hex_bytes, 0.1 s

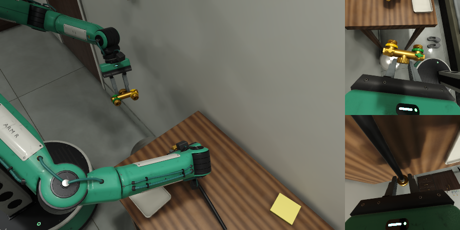R 14 845 505, -29 73 61, -90 1 -43, 30. L -204 768 735, 19 86 -47, -91 -2 -41, 33. Camera 891, 0 78 62, 100 0 0

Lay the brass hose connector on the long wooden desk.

845806849800800800D778037FA800800800800D76
